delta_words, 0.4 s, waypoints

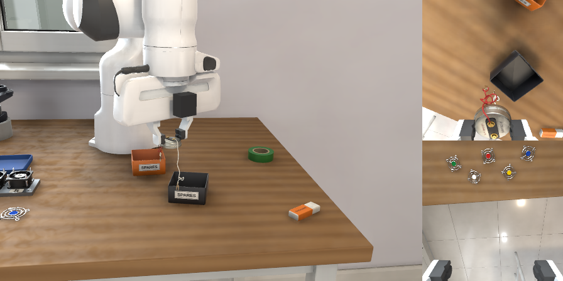R -432 55 474, 0 100 0, 100 0 7, 80. L -65 223 674, 0 100 0, 76 0 65, 33. Camera 356, 1 33 95, 100 -3 0

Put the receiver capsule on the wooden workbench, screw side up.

R right 0 L left 69 down 68 near 33 tipaway 0 close 8
